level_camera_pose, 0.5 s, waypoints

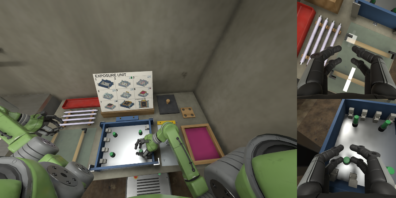R -56 680 140, -66 72 -23, -33 -1 94, 14, tips 18 -14 147, 18 16 147, -18 18 147, -18 -16 147. L -569 600 261, 38 91 18, 43 0 -90, 25, tips 18 21 146, 18 -20 146, -18 -20 146, -18 20 146. Base. Camera 770, 0 78 63, 100 0 0
R486670285434572477467499594014t500500500i500500500m500500500r500500500 L358650315538591518543500410025t500500500i500500500m500500500r500500500 B500500500

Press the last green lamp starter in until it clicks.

R486671285434572477467500594000t500509500i500491500m500491500r500509500
